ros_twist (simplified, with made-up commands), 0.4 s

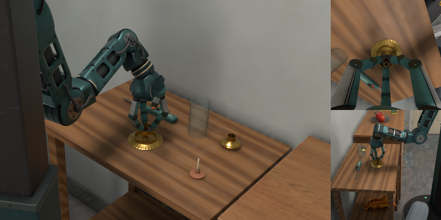R 410 -201 60, 1 0 -100, 12 99 0, 25, tips 0 -21 152, 18 10 152, -18 10 152. Base. Camera -752 -383 812, 85 10 -52, 14 -99 5

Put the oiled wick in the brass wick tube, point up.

twist: {linear: {x: -0.003, y: -0.005, z: 0.052}, angular: {x: 0.00, y: 0.00, z: 0.00}}
gripper: {position: 0.025}
thumb: {thumb_x: 0.000, thumb_y: 0.000, thumb_z: 0.000}
index: {index_x: 0.000, index_y: 0.000, index_z: 0.000}
middle: {middle_x: 0.000, middle_y: 0.000, middle_z: 0.000}
cmd_vel: {linear: {x: 0.000, y: 0.000}, angular: {z: 0.000}}
